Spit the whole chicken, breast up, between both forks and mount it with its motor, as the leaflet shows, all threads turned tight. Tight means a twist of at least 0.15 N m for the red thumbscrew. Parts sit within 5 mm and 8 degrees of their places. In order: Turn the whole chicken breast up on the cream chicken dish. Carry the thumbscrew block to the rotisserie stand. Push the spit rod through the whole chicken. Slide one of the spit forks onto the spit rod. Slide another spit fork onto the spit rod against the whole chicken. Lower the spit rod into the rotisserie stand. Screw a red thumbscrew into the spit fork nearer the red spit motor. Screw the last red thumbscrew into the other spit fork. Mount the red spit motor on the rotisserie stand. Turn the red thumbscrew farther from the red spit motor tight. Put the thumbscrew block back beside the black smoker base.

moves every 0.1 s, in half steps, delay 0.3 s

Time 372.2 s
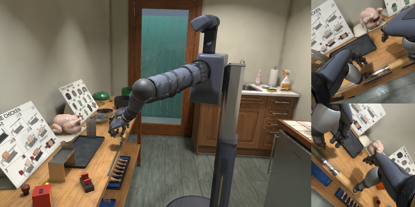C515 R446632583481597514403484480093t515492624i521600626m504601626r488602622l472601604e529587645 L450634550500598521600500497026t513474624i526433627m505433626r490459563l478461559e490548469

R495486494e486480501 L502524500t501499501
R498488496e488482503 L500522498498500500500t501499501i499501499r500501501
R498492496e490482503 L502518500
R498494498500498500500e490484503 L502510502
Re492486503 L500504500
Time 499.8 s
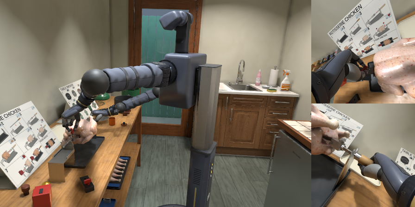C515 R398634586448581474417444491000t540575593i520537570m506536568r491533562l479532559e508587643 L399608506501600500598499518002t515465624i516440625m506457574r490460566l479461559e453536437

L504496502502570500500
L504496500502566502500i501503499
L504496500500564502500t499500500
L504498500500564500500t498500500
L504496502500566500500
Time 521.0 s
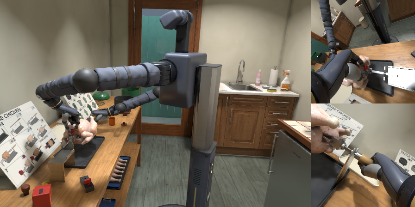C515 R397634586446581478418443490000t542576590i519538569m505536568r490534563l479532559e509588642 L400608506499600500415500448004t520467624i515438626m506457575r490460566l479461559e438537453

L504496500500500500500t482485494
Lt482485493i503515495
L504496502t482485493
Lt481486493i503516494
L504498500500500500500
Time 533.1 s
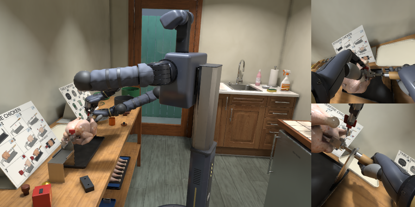C515 R397634586444580479420441490000t543577590i519538569m505536568r490534562l479532559e509588641 L405603561472596501588526539000t515461624i516445625m506454563r490458556l478458551e423545495

Re512514495
Re512514495
Re510514497
Re510512497 L502502500496498498500
Re510512497 L502504498491496495500
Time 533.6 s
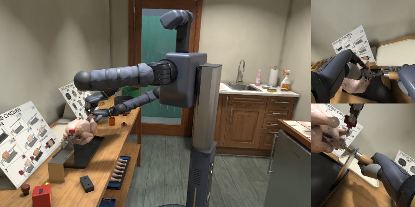C515 R397634586444580479420441490000t543577590i519538569m505536568r490534562l479532559e509588641 L405603561472596501588526539000t515461624i516445625m506454563r490458556l478458551e423545495

Re512514495 L502508500491498495500
Re512514495 L500510500
Re510512497 L500508500498500500500
Re510512497 L502506500
Re510512497 L504504500
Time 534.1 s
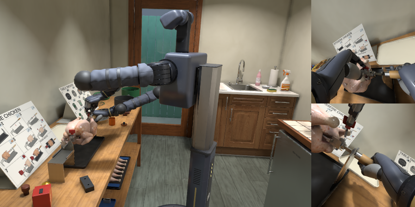C515 R397634586444580479420441490000t543577590i519538569m505536568r490534562l479532559e509588641 L405604560474597496588525539000t515461624i516445625m506454563r490458556l478458551e423545496

Re510512497 L506502499
Re510512497 L508502499
Re510512497 L508502501
Re510512497 L502500502499500490500t506472487r500499500
Re510512497 L492498501500500476500
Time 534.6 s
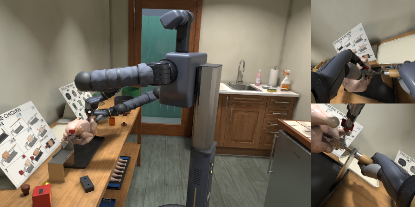C515 R397634586444580479420441490000t543577590i519538569m505536568r490534562l479532559e509588641 L405606560474596495588526539000t515461624i516445625m506454563r490458556l478458551e423546497

Re510512497 L482496500499500468500
Re510512497 L480498500498500464500
Re510512497 L484498502499500472500
Re510510497 L490500503501500486500
R504494500486496501500e508510497
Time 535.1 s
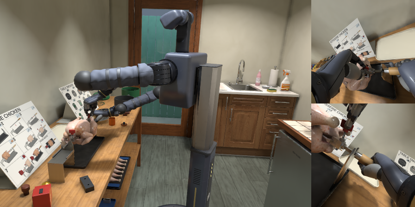C515 R397634586444580479420441490000t543577590i519538569m505536568r490534562l479532559e509588641 L404606560489599494591513539000t515462624i516445625m506454563r490457556l478458551e423545495

Re510512497
Re510514497
Re512516497
Re510514497
Re512514495
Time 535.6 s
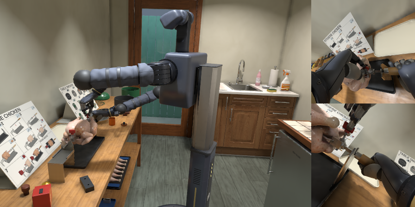C515 R397634586444580478420441490000t543576590i519538569m505536568r490534562l479532559e509588641 L402607560502600494592500539000t515462624i516445625m506454563r490457556l478458551e423544494

Re513518493
Re514518495
Re512516495
Re512516495
hold
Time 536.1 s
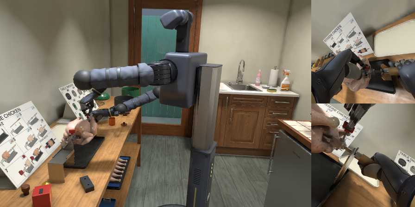C515 R397634586444580478420441490000t543577590i519538569m505536568r490534562l479532559e509588641 L402607560502600494592500539000t515462624i516445625m506454563r490457556l478458551e423544494

L500502500500498500500
L500504500500494502500
L500506500500490502500
L500508500500488500500
L500506500500490500500
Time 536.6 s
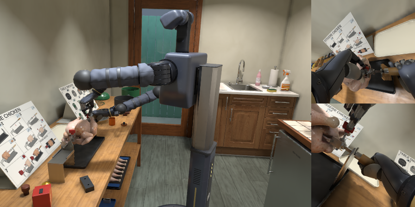C515 R398634586444580478420441490000t543577590i519538569m505536568r490534562l479532559e509588642 L402607560502600494592500539000t515462624i516445625m506454563r490457556l478458551e423544494

hold
L502502500500518500500
L502502500502552500500
L502502500502580500500t504472487e509480431
L502502500502600500500
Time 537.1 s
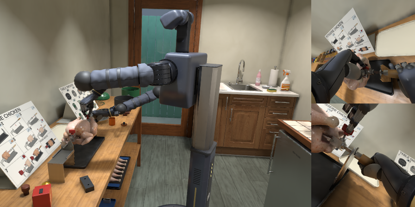C515 R398634586444580478420441490000t543577590i519538569m505536567r490534562l479532559e508588641 L402608560502600494589501547000t516462624i516445625m506454563r490457556l478458551e423545496

L502502500504608500500
L502502500504610500500e531478408
L504502500504602502500
L504502500504590500500t502472487e523476447
L502502500502582500500
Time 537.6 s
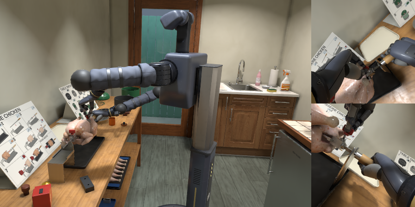C515 R398634586444580478420441490000t543577590i519538569m505536567r490534562l479532559e508588642 L402608560499600496597500474000t517462624i516445625m506454563r490457556l478458551e426541477

L500502502502572500500
Re516516496 L502502500504562500500e504480496
L500502500504558500500
L498502502502556500500
L500502502502560500500e497534508
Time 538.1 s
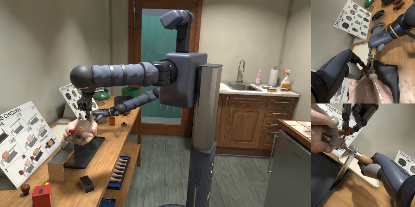C515 R398634586444580478420441490000t543577590i519538569m505536567r490534562l479532559e509588641 L402608560497600499547501412000t517462624i516445625m506454563r490457556l478458551e431535465

L502502502502566500500t501472487
L502502500502568500500
L502502502502576500500
L502502502504592500500
L500502502504604500500e471522585
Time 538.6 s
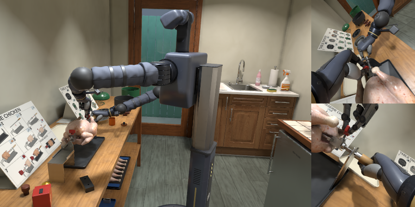C515 R398634586444580479420441490000t543577590i519538569m505536567r490534562l479532559e509588641 L402608560498600502493502400000t517462624i516445625m506454563r490457556l478458551e430538466

L500502502502608500500
L500500504502610500500
L502500504502612500500e482504618
L502500502500586500500t500472487i506529485
L500500502500542500500
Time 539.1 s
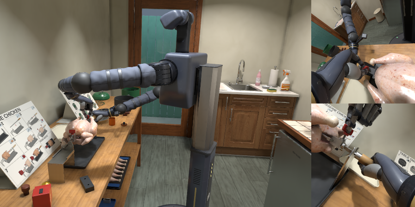C515 R398634586444580478420441490000t543577590i519538569m505536567r490534562l479532559e509588642 L402608560501600506420505440000t517462624i516445625m506454563r490457556l478458551e424545484

L500500502
hold
hold
Lt500485495i503516494
Lt501500500i500501500
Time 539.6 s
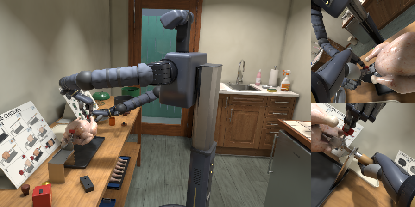C515 R398634586444580478420441490000t543577590i519538569m505536567r490534562l479532559e509588641 L403608560505600505400506496000t516462624i516445626m506454563r490457556l478458551e423546502

Lt500501500i500499500
Lt500502500i500498500
Lt500502499i500497499
hold
R502494500 Li499498500
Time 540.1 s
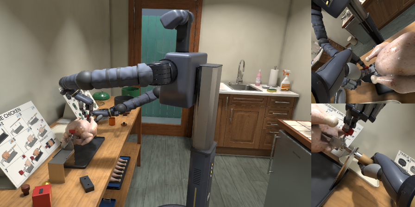C515 R398634586444580478420441490000t543577590i519538569m505536567r490534562l479532559e509588641 L402608560505600505400505496000t517464625i516443626m506454563r490457556l478458551e423546502

hold
hold
Li500501500
L502494502496488502500
L505484506489466507500
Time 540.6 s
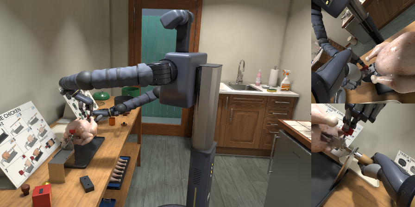C515 R397634586444580478420441490000t543577590i519538569m505536567r490534562l479532559e509588641 L402609560505600505400505496003t517466624i516440626m506455563r490457556l478458551e423546502

L503478506489440509500e501478448
L502476504494416505500e508478419
L502482500498400500500e516484402
L502490500500394500500m500500501e525488395
L502498500502394502500t499500501m500499503r500500503l500501501e527488407
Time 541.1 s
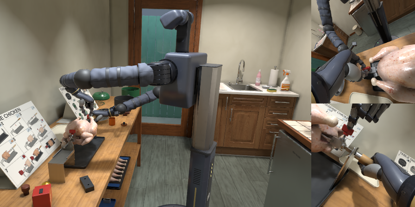C515 R397634586444580478420441490000t543577590i519538569m505536568r490534562l479532559e509588641 L402605561499600499407499464003t517465624i516441626m506455563r490457556l478458551e422543496

L500498502502396502500m500501506r500500504l501502505
R502494500 L500498502502406500500t498500501m500502508r500503507l500502504e524466439
L502498502502422500500t499500500r500502505l501502506
L502500502500432500500m500500502r500501502
L502500502500436500500i500499500m500500502r500500502l501500504
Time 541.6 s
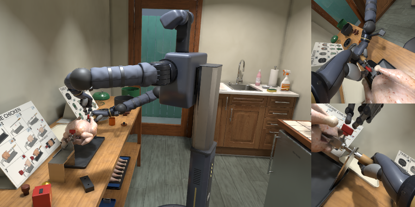C515 R397634586444580478420441489000t543577590i519538569m505536567r490534562l479532559e509588641 L402604560500600499478499402003t516466625i516441626m506455567r490457559l478460554e428539471

L502500502500438500500m500500502r500500502l500500502
L502500502500440500500e503508492
L502500502500440502500m500500502r500500502e501534492
Re510516501 L500500500500430502500m500500501e500552502
L498498500500412500500e492560523
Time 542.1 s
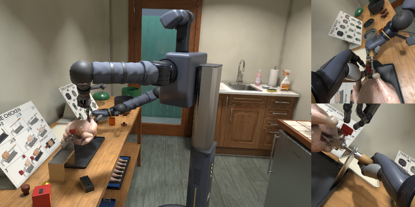C515 R397634586444580478420441489000t543577590i519538569m505536567r490534562l479532559e509588641 L403604560500600499539499408002t515466624i516440626m506456573r490459565l479461559e431531465

L498498502500400500500
L500498504500396502500
L500500504498412502500
L500506502498450502500
L502514500498482500500
